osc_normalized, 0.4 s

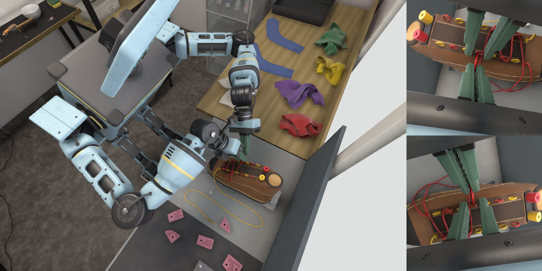R 579 16 160, 57 24 -78, 81 1 59, 18. L 583 54 155, 47 -60 -65, -81 -1 -58, 3. Base. Camera 652 -301 876, -29 40 -87, 84 54 -4

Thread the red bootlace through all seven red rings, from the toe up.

[0.007, -0.105, -0.044, -0.005, 0.018, 0.000, 0.67, 0.027, -0.010, -0.065, 0.012, -0.007, 0.000, 1.00, 0.000, 0.000, 0.000]
